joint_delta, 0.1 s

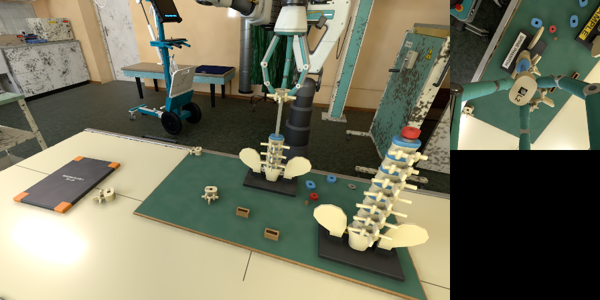R joints 106 30 -97 84 -79 91 -127, 560 -61 1070, 2 0 -100, 100 2 2, 35, tips 0 -24 200, 21 12 199, -21 11 199. Torso joints 370. Base. Camera 1201 1 1253, -80 -30 -52, -34 94 -1

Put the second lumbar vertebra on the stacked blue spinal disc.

R478502488509483474505485t500508498i492493498m508494498 B500500500
